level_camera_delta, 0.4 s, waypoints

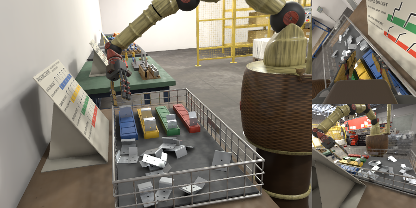R -176 323 1087, 14 68 -72, -79 51 33, 56. Base. Camera 500, -2 31 95, 100 6 0

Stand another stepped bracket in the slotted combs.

R518502372507546444500 B500500500
